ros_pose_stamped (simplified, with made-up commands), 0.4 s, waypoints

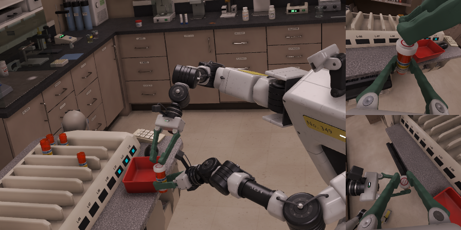R 555 -401 215, 66 32 -68, 45 -89 0, 20. L 551 -404 118, 37 -84 -39, -92 -40 0, 31. Camera 1217 996 1030, -43 -81 -39, -85 51 -12
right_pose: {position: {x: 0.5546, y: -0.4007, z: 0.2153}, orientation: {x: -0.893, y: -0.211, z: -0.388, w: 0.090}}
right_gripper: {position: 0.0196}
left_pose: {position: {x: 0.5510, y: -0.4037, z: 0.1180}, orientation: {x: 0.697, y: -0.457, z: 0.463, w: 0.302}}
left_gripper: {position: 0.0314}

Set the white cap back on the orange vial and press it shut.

right_pose: {position: {x: 0.5546, y: -0.4007, z: 0.1892}, orientation: {x: -0.893, y: -0.210, z: -0.389, w: 0.090}}
left_pose: {position: {x: 0.5510, y: -0.4036, z: 0.1180}, orientation: {x: 0.697, y: -0.456, z: 0.464, w: 0.302}}
left_gripper: {position: 0.0000}
